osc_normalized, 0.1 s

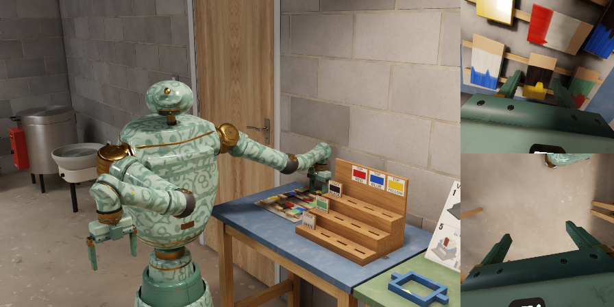R 407 -399 995, 0 0 -100, 0 100 0, 110. L 110 764 802, 1 -11 -99, -100 -4 0, 63. Base. Camera 1594 -861 1663, -77 57 -29, 60 80 -3

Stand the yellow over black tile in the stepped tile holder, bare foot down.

[0.000, 0.000, 0.000, 0.000, 0.000, 0.000, -1.00, 0.005, 0.001, -0.003, 0.000, 0.000, 0.000, -0.15, 0.000, 0.000, 0.000]
